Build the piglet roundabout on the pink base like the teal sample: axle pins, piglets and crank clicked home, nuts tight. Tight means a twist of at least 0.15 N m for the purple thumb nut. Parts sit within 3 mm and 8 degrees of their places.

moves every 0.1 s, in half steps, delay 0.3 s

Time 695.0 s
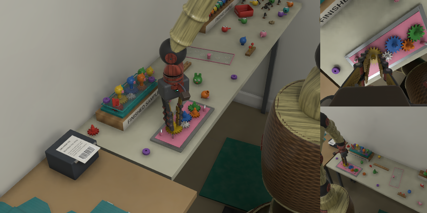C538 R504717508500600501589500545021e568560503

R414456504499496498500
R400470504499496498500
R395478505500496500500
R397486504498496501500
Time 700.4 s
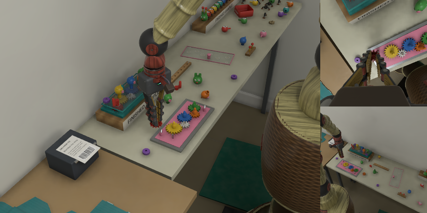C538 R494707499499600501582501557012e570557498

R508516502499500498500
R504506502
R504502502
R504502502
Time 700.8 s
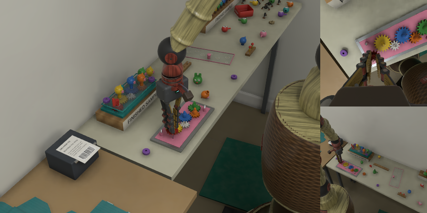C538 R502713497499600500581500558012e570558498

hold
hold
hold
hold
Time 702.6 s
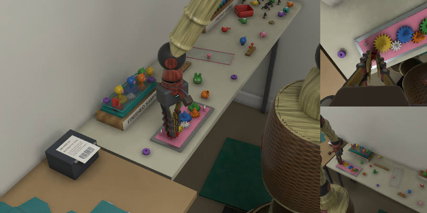C538 R503716497500600501582500557012e568560498

R501510502
hold
hold
hold
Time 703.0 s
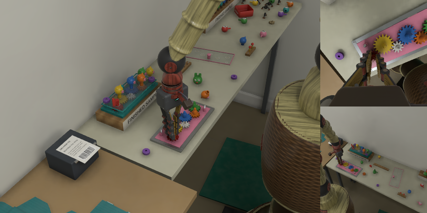C538 R503719497500600501582499557012e566562498

R502500503498500501510
R502500503498500501509
hold
hold
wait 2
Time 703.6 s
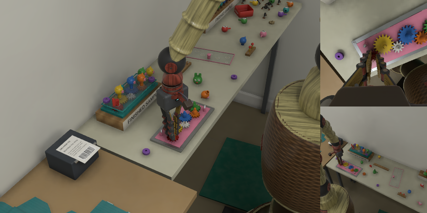C538 R503719497500600501582500557012e566562498

hold
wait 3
R503492501
R503482501
R502468503
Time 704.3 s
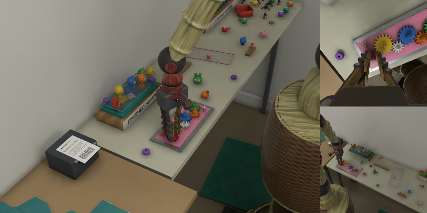C538 R503719497500600501582500557021e566562498

R504462507500498500500
R509464521499492498500
R515472541499482498510
R523478571497468499500
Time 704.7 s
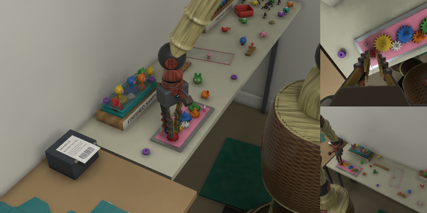C538 R503713497500600501581500558021e570559498

R531480594498458501500
R537484607500452500500
R540490610500448500500
R538496612499448498500
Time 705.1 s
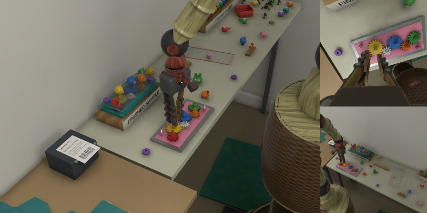C538 R507708509499600500569501573021e575555503

R536496613500448500500
R536498613502448499500
R539498613502448499500
R539502613502448499500
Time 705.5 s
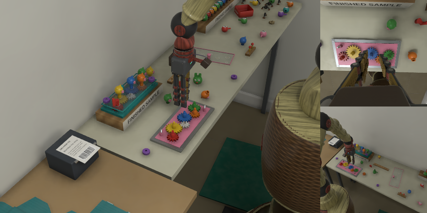C538 R515706534499600499534501594031e580555513

R539504613500448500500
R539506613500448500500
R539506613502448499500
R538506612502448499500
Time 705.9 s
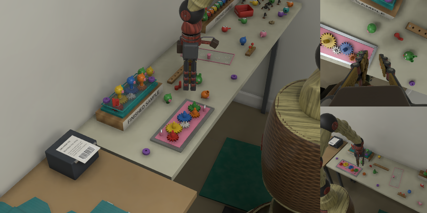C538 R522706554499600499503501600031e582556523

R538508612502448499500
R536510613502448499500
R536510613502448499500
R538512612500448500500
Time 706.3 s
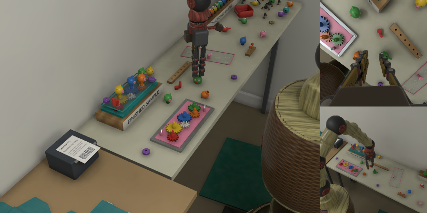C538 R529706576499600499466501594031e584559535

R538514612500448500500
R538516612502448499500
R536518613502448499500
R536522608502450499500
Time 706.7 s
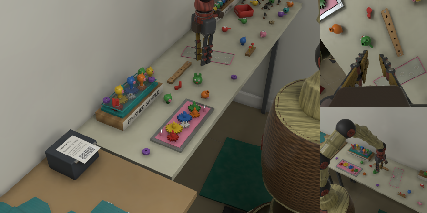C538 R537708601500600499431501573031e586564547

R534528602500452500500
R527532580501462502500
R519534554503474501500
R509522525
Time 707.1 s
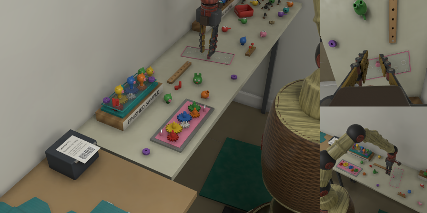C538 R544711620500600499413501548031e588572560

R501510509502496499500
hold
R501504502
hold
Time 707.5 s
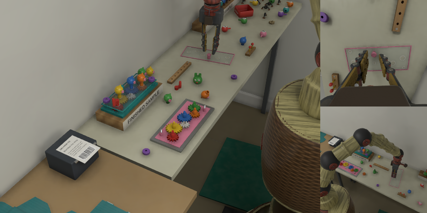C538 R546716627500600500407500538031e588577565

hold
hold
R501504502
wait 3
R501516502
R501528502
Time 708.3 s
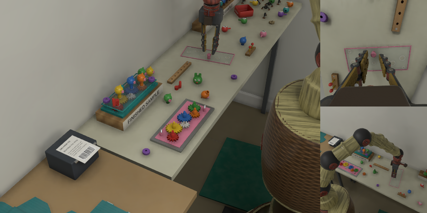C538 R546716627500600500407500538031e588577565

R500534500
R501528502
R503518501
R503508501
hold
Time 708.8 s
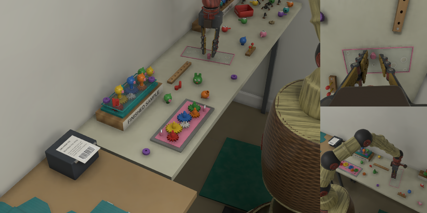C538 R545721627500600500407501538031e586580567

R501502502501500502478
hold
hold
hold
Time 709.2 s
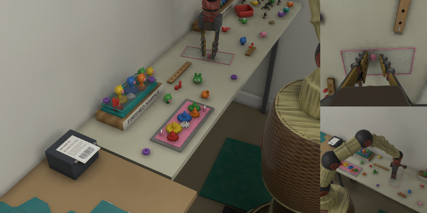C538 R545722627500600500407500538031e586580567

hold
hold
hold
hold
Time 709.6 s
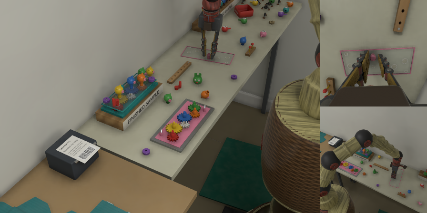C538 R545722627500600501407500538018e587580567

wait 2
R503498501
R502492499
R497476488499506498500
R489460469499514498500
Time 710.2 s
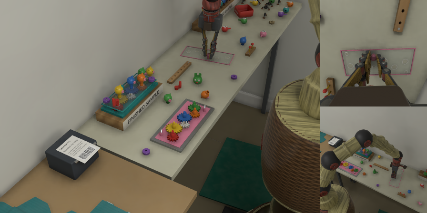C538 R545722627500600500407500538016e587580567

R479450442500526500500
R473454420500536500500
R470464407498542501500
R467472404498544501500
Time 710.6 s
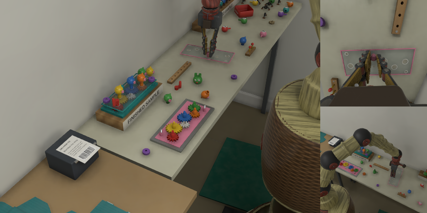C538 R544716623500600500410500544016e587574561

R466478402497546499500
R466480402497546499500
R466482402498546501500
R465486401498546501500
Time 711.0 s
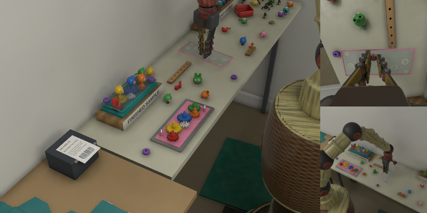C538 R537708603500600501427499569016e586565547

R465488401498546501500
R465490401498546501500
R465492401498546501500
R464494399497546499500
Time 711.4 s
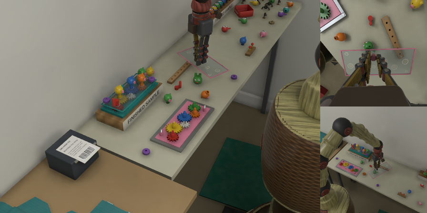C538 R529704583500600501453499588016e584559535

R464496399497546499500
R464498399498546501500
R465500401498548501500
R467502400498548501500
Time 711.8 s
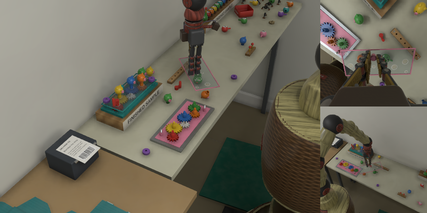C538 R521702561501600501484499599016e583555524

R465508401498546501500
R465514401498544501500
R466522402498544501500
R469528410498542501500
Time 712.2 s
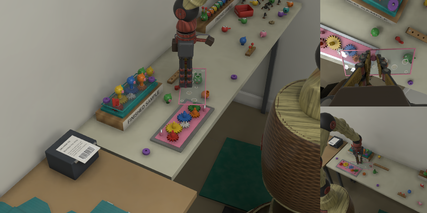C538 R514702540501600501518499598016e581554514

R477536433498530501500
R486538461498518501500
R496530486
R499518498
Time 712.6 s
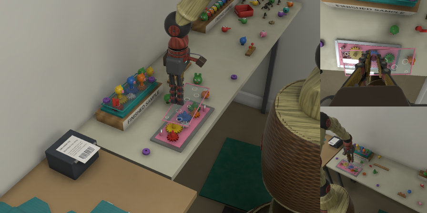C538 R506708519501600502548498588016e575556507

R502508503498502501500
hold
R502502503
hold
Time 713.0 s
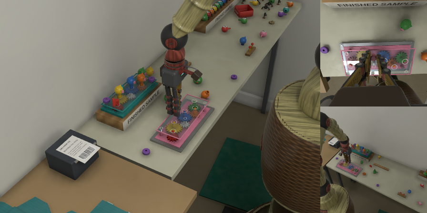C538 R505712517500600501551499586016e572558507

hold
hold
hold
hold
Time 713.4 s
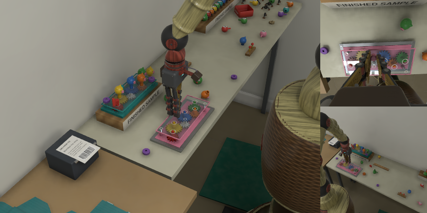C538 R505712517500600501552499586016e572559507

R504498502
hold
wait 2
R502502506497498499500
R502504506496498501500
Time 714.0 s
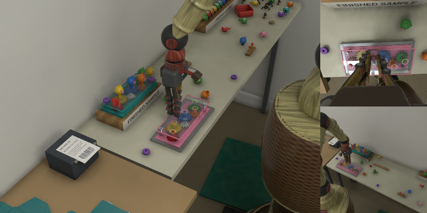C538 R506712517500600501552499586016e572558507

R502506506
R503508505
R502508503
R504508502
Re451516487
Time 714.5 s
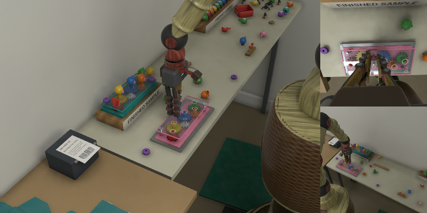C538 R505713518500600499551501586016e571559508

hold
hold
R502502503499500498500
hold
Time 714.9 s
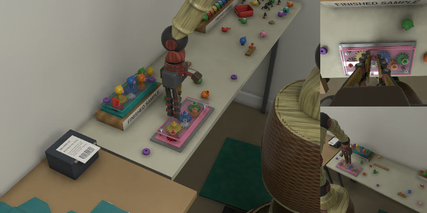C538 R505714518500600499551501586016e570559508

hold
R501508502
R503514501
R504514502
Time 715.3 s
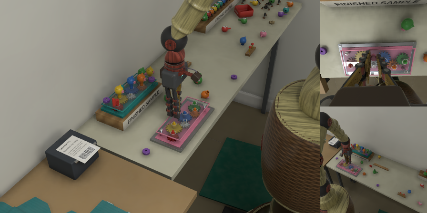C538 R505714518501600499551500586016e570559509

hold
hold
hold
R501502502500500500510
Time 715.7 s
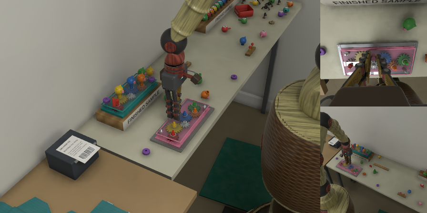C538 R505716518501600499551501586016e568560509

R501502502500500500508
hold
hold
hold
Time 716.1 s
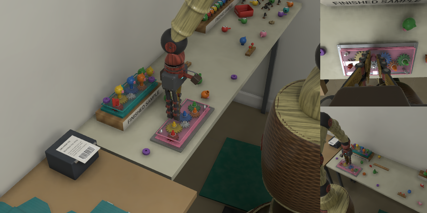C538 R505716518500600499551500586016e568560509

hold
hold
R504500502
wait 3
R502480503
R501460502498498501500
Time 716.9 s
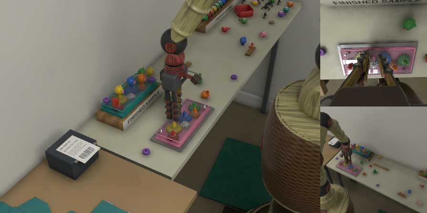C538 R505716518501600499551500586024e568560509

R493460493498484501500
R487478477499466498514
R473494460500444500500
R464498449498430501500
R461500444498424501500
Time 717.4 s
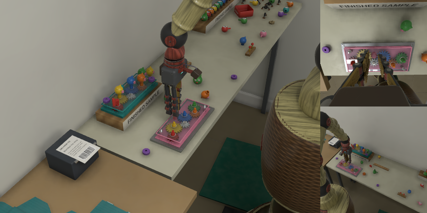C538 R504709515501600499541500591024e572557507

R462502443498422501500
R462504443498422501500
R462508443498422501500
R461512444498422501500
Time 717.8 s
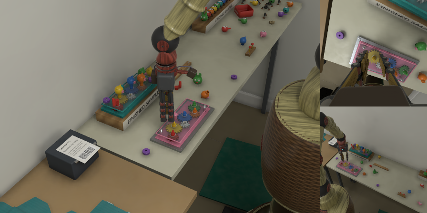C538 R497709505501600500498500600037e568559501

R461516444498422501500
R461522444498422501500
R465528447498426501500
R473534460498442501500
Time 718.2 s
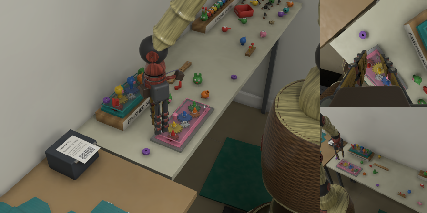C538 R488711493501600500445500583038e562562495

R483534475497462502500
R493524490497482502500
hold
hold
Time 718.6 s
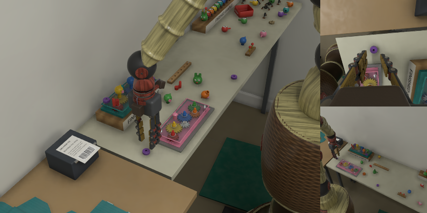C538 R481717483501600501413500550038e555568491

hold
R501510502
R501520502
R501524502
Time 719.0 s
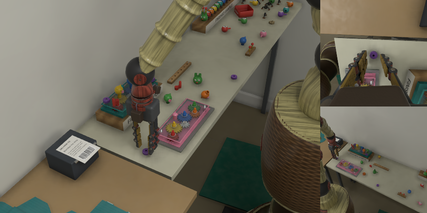C538 R480719482500600500411500545038e554568491

R501518502500500500500
R502510503
hold
hold
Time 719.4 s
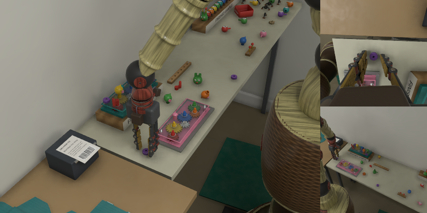C538 R480722482500600500411500546038e552571491

R504500502500500500478
hold
hold
hold
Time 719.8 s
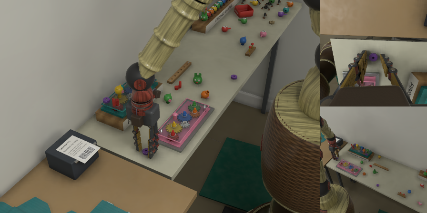C538 R480723482500600500411500546038e552571491

hold
hold
hold
hold
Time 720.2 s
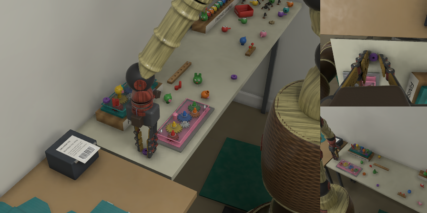C538 R480723482500600500411500546024e552571490

hold
R501500502498500501490
hold
hold
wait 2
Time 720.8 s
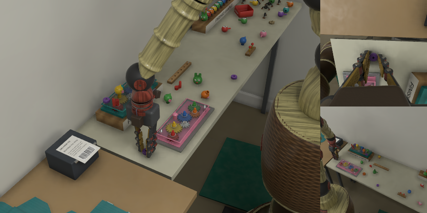C538 R480723482500600500411500546023e552571491

hold
hold
R504496502
R505488504500498500500
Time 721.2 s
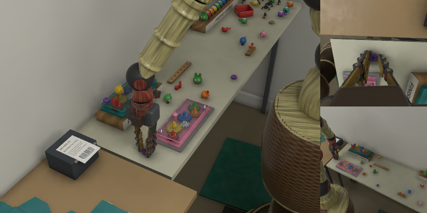C538 R480723482500600500411500546023e552571491

R508470509500486500500
R514452517499470498500
R524448529497448499500
R534456540499432498500
R536468543500424500500
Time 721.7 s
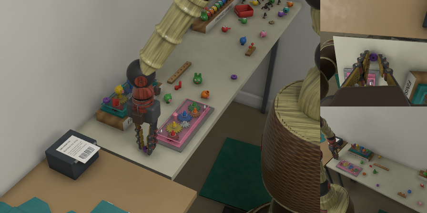C538 R481718483500600500407500537023e556567491

R533476543500422500500
R535482542499422498500
R535486542499424498500
R533494538499432498500
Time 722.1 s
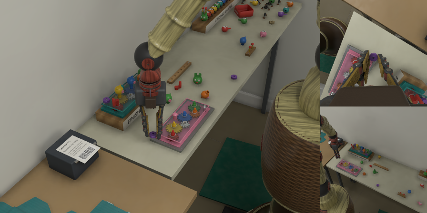C538 R488710491500600500401500487023e563561495

R525500531500444500500
R517504518500468500500
R507506507500488500500
R502506503
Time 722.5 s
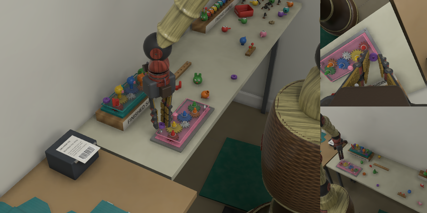C538 R494709499500600500420500440023e567559499

hold
R502502503
hold
hold
